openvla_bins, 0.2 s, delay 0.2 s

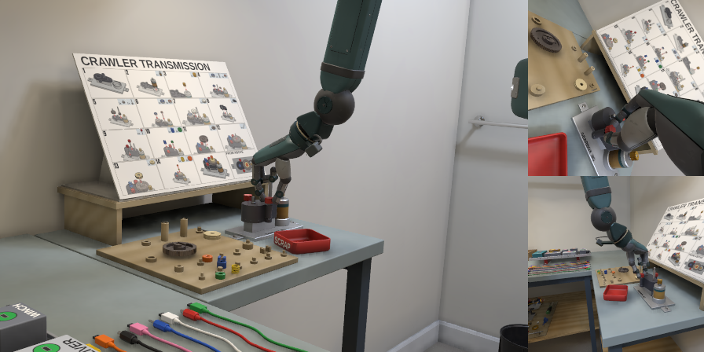R 11 42 1263, -4 92 39, -93 -18 33, 4, tips 15 33 125, 15 60 126, 7 44 63. Base. Camera 336, 5 -98 -17

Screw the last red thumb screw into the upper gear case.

128 128 128 128 128 128 24 128 124 128 127 131 128 128 128 128 128 128 128
